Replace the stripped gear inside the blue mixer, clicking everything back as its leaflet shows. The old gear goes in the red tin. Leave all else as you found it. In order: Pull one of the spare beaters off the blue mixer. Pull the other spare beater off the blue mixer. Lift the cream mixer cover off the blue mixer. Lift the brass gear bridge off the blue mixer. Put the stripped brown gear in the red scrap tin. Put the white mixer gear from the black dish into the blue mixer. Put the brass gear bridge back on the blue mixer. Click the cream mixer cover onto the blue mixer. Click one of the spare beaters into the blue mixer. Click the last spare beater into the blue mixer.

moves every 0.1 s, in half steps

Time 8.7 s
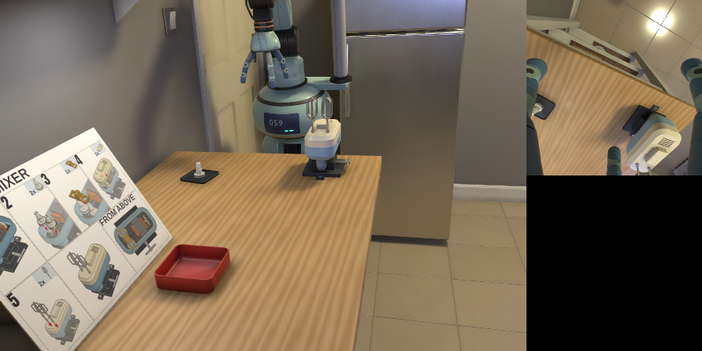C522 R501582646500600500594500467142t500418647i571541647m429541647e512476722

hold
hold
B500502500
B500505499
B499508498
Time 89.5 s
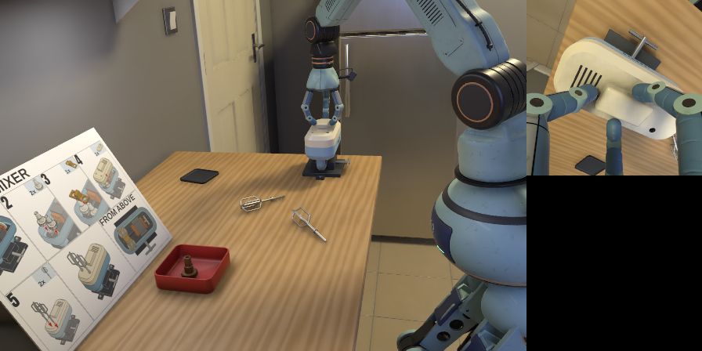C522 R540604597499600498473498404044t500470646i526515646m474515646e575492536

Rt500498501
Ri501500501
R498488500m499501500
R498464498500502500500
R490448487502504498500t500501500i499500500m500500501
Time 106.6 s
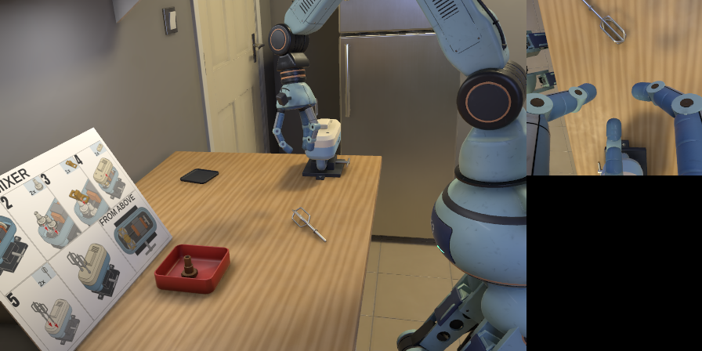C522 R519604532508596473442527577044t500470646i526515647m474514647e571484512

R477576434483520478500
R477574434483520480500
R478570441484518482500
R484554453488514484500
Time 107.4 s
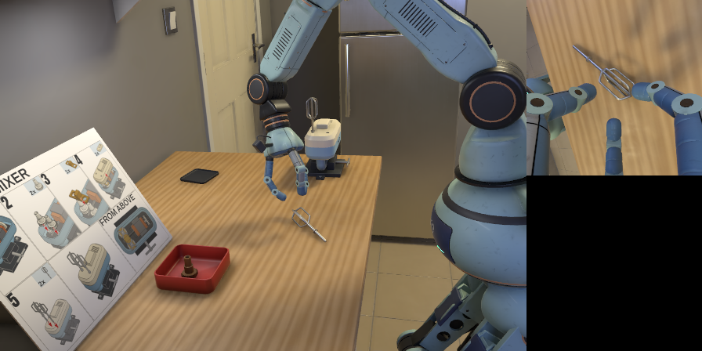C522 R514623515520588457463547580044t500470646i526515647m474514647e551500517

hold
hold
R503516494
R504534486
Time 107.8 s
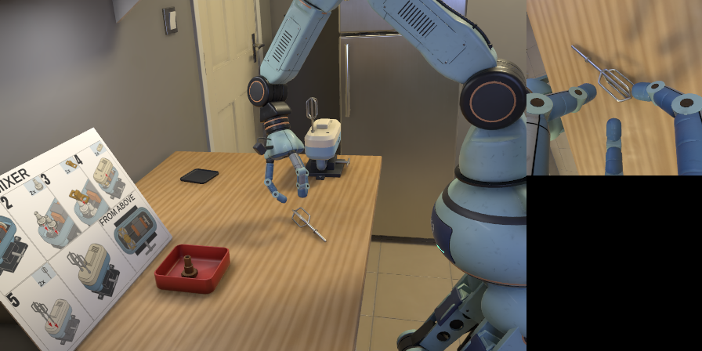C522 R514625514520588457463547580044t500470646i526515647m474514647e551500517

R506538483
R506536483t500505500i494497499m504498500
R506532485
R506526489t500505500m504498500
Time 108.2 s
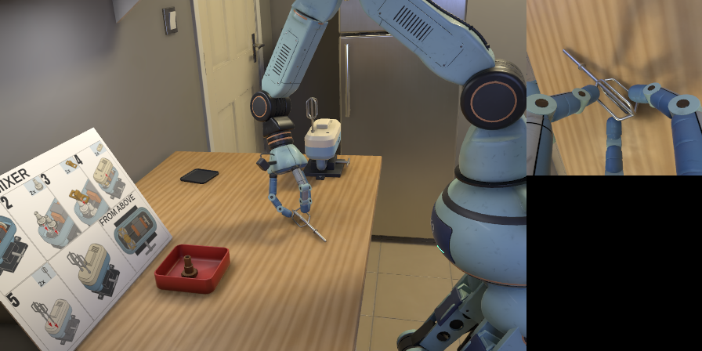C522 R516633510520588457463547580035t500474646i522512646m477513647e547504517

R503514492t500505500i496498500m504498500
R500504498t500505500i496498500m504498500
R500500500t500505500i496498500m504498500
Rt500505500i496498500m504498500
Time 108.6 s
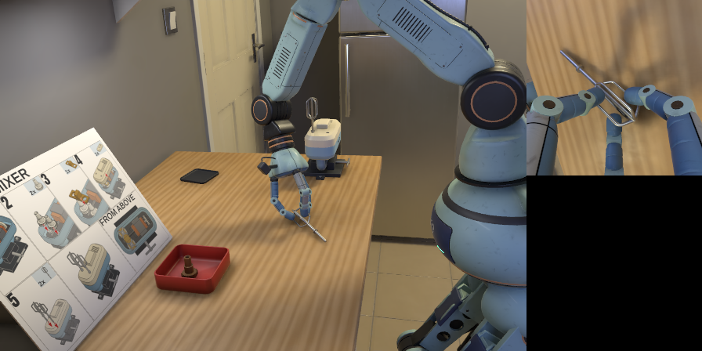C522 R516634510520588457463547580025t500480646i518510646m481511647e546505517

Rt500505500i496498500m504498500
Rt500505500i496498500m504497500
Rt500505500i496498500m504497500
Rt500505500i496498500m505497500
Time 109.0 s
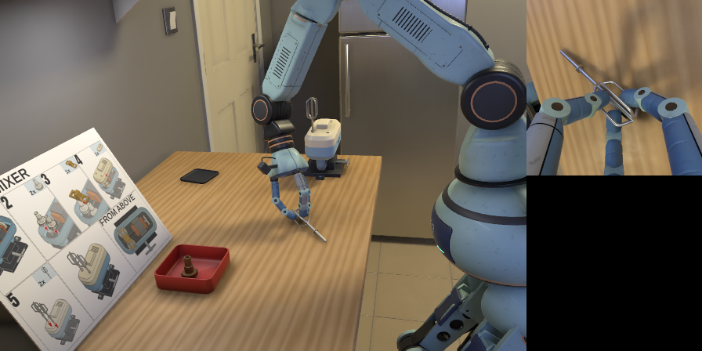C522 R516634510520588457463547580014t500487647i514508647m486508647e546505517

Rt500505500i496497500m505498500
Rt500505500i495497500m505497500
Rt500505500i495497500m505497500
Rt500505500i495497500
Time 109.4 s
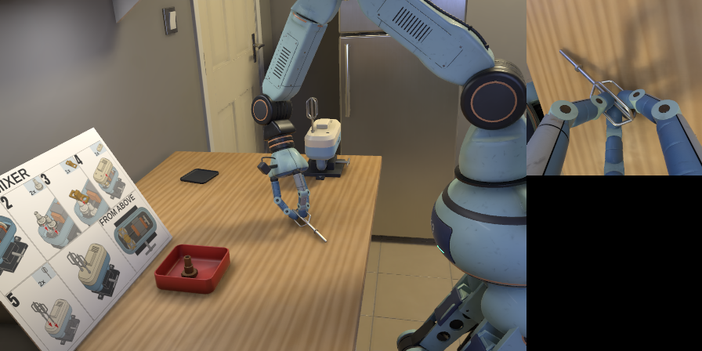C522 R516634510520588457463547580006t500491647i510506647m489506648e546505517

Rt500507496i490494494m511494494
Rt500514491i480489485m520488485
Rt500520486i473485477m527484477
Rt500519487i475486480m526485479
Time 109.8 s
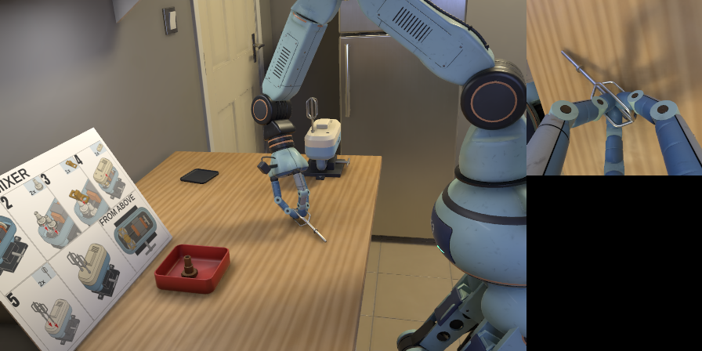C522 R516634510520588457463548580001t500493646i508505646m492505646e546505517

R500498500i476486481m525486481
R503476496t500518488m524486481
R505452491t500517489
R511434479
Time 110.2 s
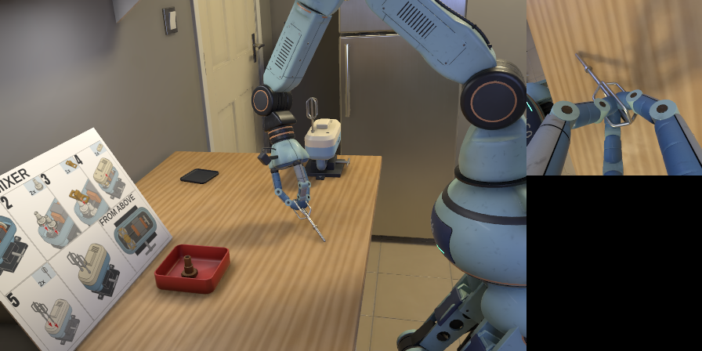C522 R517627508520588457463547580000t500498643i507502645m493502645e549501515

R514424474t500513492i476489482m524490482
R513422492504496503500
R512428516507492507500
R516436543510486513500t500513492m524491483
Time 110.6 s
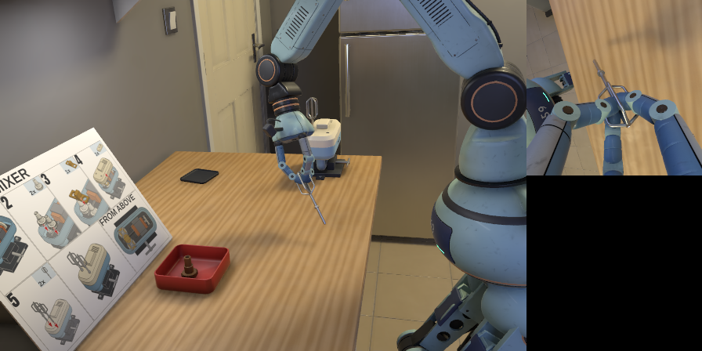C522 R519610509517591462457542580000t500498642i507502645m493502645e561490509

R522444561516478518500
R527448570520476519500
R527448570520476519500
R525448568519476521500i477488482
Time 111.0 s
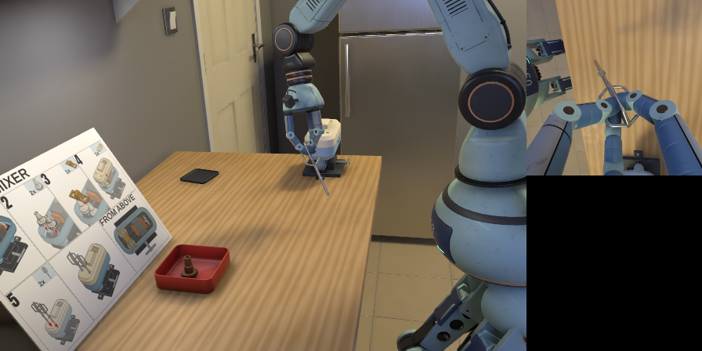C522 R525598524508597476438523575000t500499642i507503645m493503645e575481507

R525450568519474521500
R527450570519476521500
R527450570519476521500
R525450570521476521500m524490483
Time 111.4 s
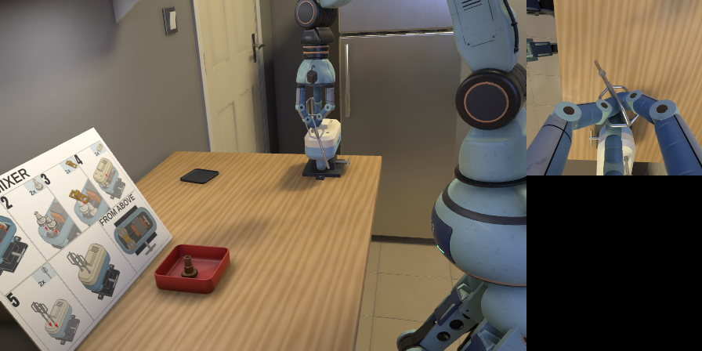C522 R530587540494599490423502564000t500499642i507503645m493503645e588476502

R525450568522476519500
R527454572520476519500m523488482
R528460574519476521500
R528472576519476521500
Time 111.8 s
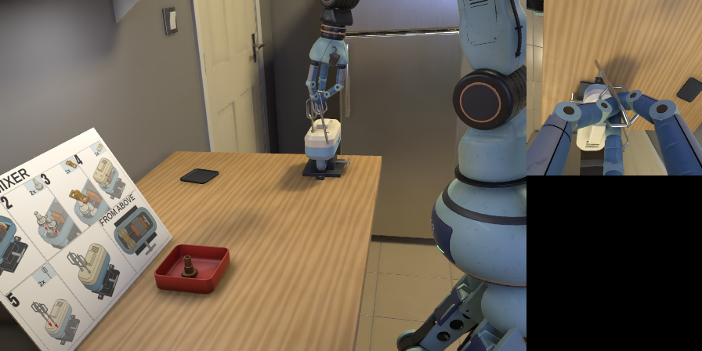C522 R535578557478598502414480548000t500499642i507502645m493503645e597473497

R528482580519476521500
R528492580519476521500
R528498576520478519500
R522500561516484514500m524488482
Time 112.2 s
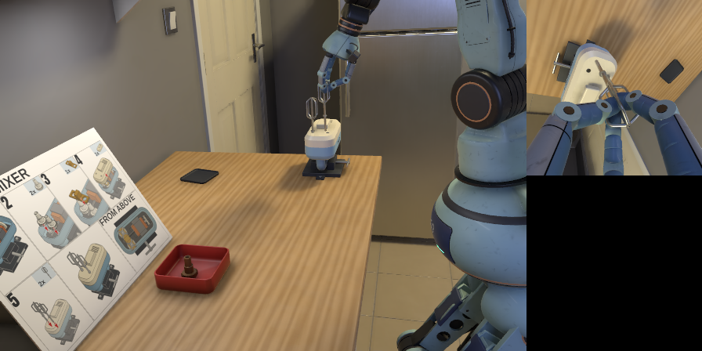C522 R541576574463592510412462529000t500499642i507502645m493502645e597474499

R515500542511490510500
R507500521505494505500
hold
R500500500502500500500
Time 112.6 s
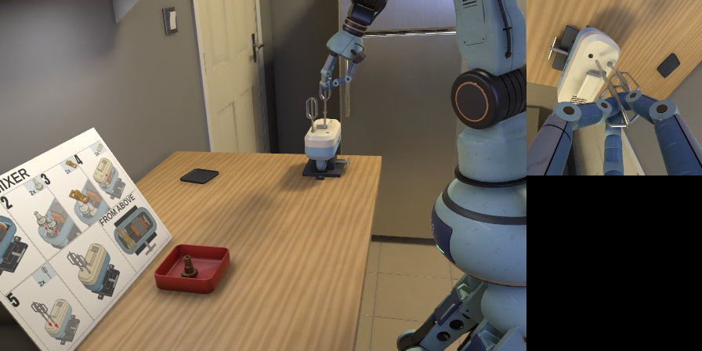C522 R542576578460591511413458525000t500499642i507503645m493502645e596474502

R500500498
hold
hold
hold
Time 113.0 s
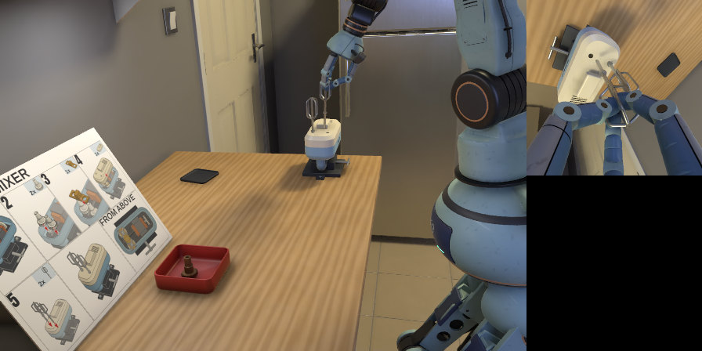C522 R542576578460591512413458524000t500499642i507503645m493502645e596474502

R500502500498502498500
R500506500499502494500
R500506500499502492500i476488482
R500506500499502494500
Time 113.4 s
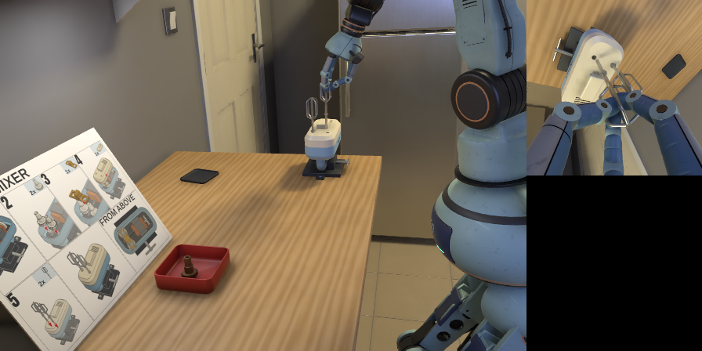C522 R542577578464592512411462526000t500499642i507502645m493502645e596474502

R500510500
R500514500
R500516500
R500516500
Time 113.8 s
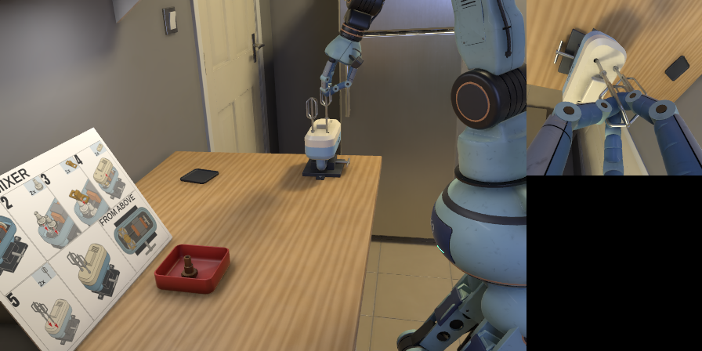C522 R542580578464593511411462527000t500499642i507502645m493502645e595474504

R500518500
R500516500m524488481
R500510500
hold
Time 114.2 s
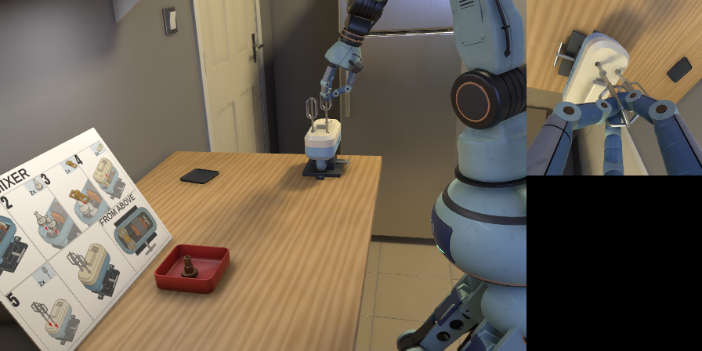C522 R542583578464593512411462527000t500499643i507503645m493502645e594475505

hold
Rt500513492
R500502500
R500518500
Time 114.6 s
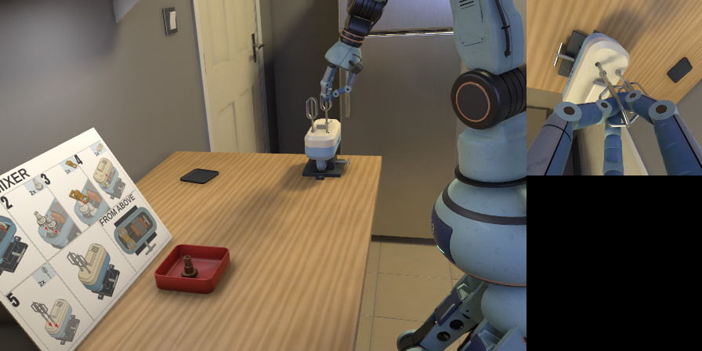C522 R542584578464593512411462526000t500499643i507503645m493502645e594475505

R500534500
R498536500
R498530500t500513491
R500530500
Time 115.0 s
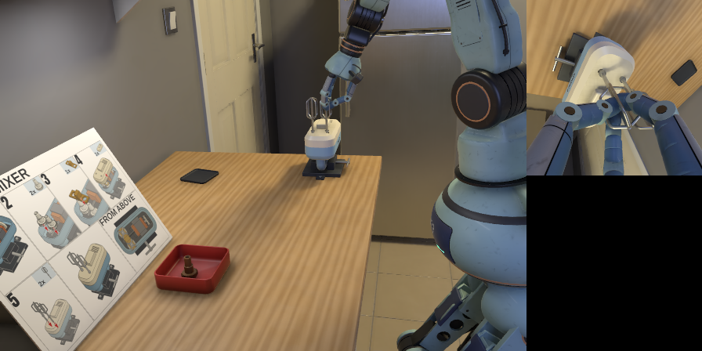C522 R542590578464593512411462526000t500500642i507503645m493503645e592476509

R500538498i477487482
R498540500
R496536499i476487481
R496526499
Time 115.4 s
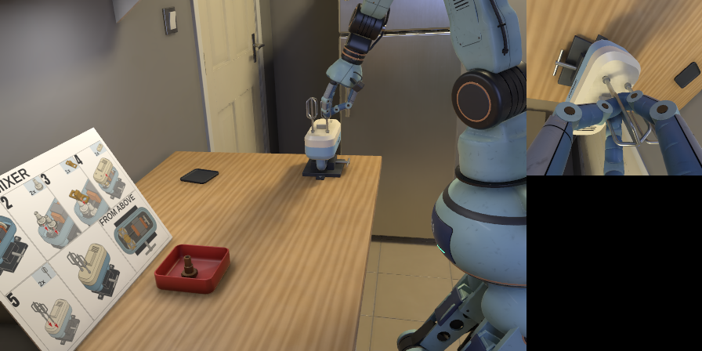C522 R542594578463592512412461526000t500501642i507504645m493504645e591477512

hold
Rt500511493
Ri476486482
R496520501
R496506501
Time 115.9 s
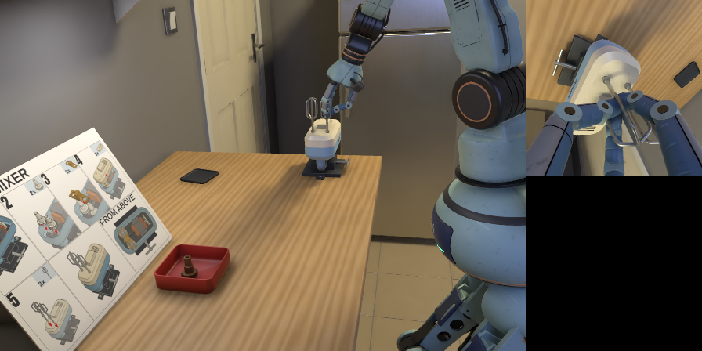C522 R542594578463592512412461526000t500501641i507504645m493504645e591477512

R496492499
R496490499
hold
hold
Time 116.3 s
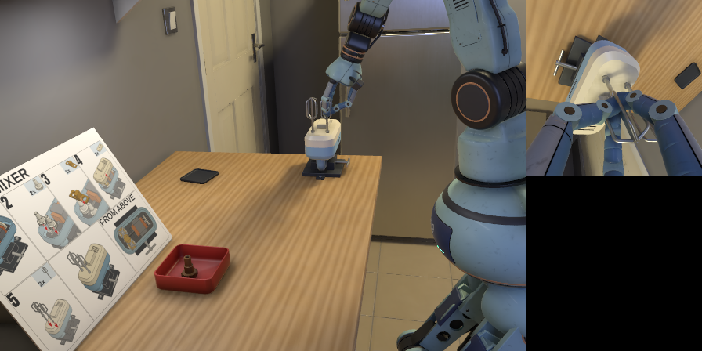C522 R542593578464593512411463527000t500500642i508503646m493502645e591477511

Rt500498501i492497496m506498497
Rt500499501i490496495m508497496
Rt500496502i496499498m503500499
Rt500495502i501502501m499503501
Rt500494501i503504500m497504500
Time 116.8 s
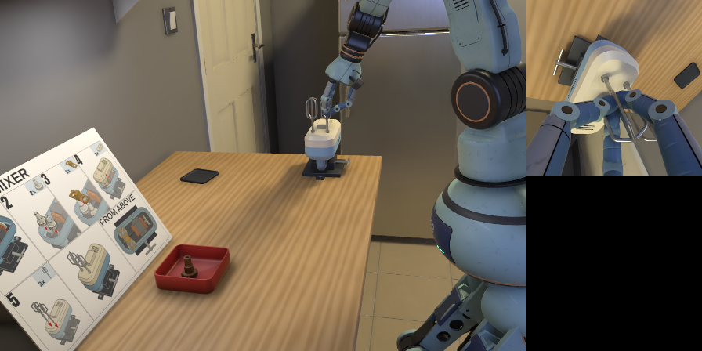C522 R542593578464593511411463526000t500496644i508502646m492502646e591476511

Rt500493501i505505500m496505500
Rt500483501i515511499m486511499
Rt500480501i516510500m481513499
Rt500484501m486510500
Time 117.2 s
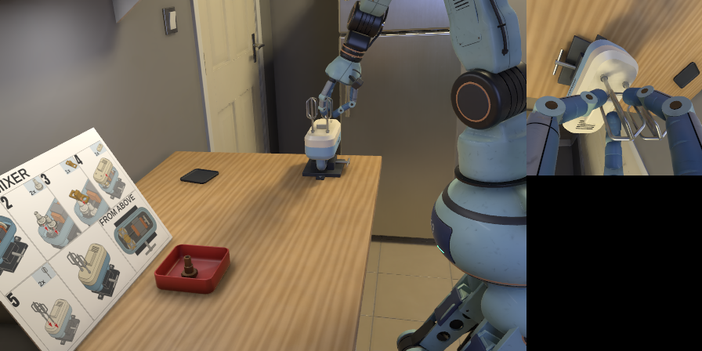C522 R542593578464593512411462526029t500479646i520511646m480511645e591476511

Rm492506501
Ri502501500m499501501
Rm501499501
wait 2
R502476500m501499500
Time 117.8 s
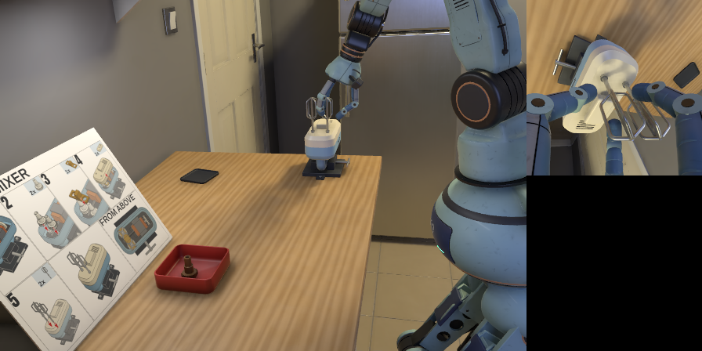C522 R542593578464593512411462526044t500471647i526515646m474515647e591476511

R502448500
R504434499
R506430497t500494500i505503500m495503500
R517424494t500486500i511507500m489507500
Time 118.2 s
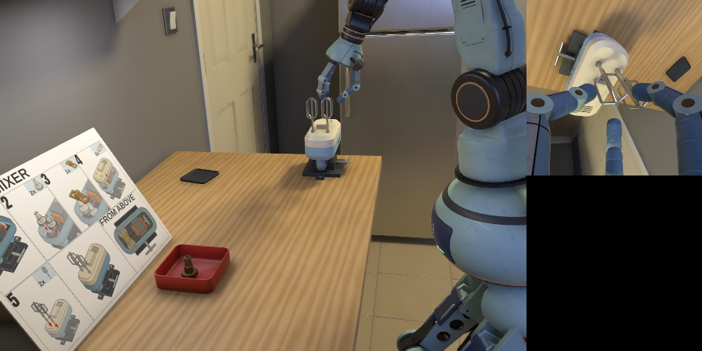C522 R543579578464593512411462526045t500470647i527515646m473515647e596474503

R530422490498500498500
R542420487m493504500
R546424486
R538440489
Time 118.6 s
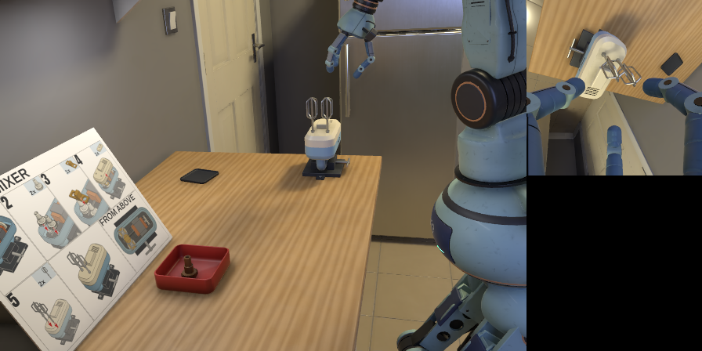C522 R551562575465593511411463527069t500457647i537521646m464521647e601473491

R525460491
R512480498
hold
hold
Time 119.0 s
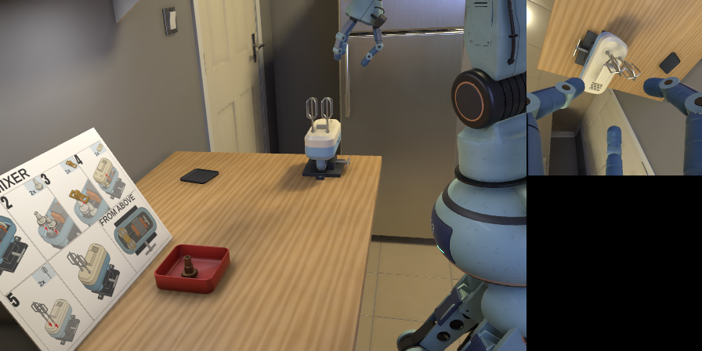C522 R555556574465593511411463527069t500457647i537522646m463521647e603473487

hold
hold
hold
hold
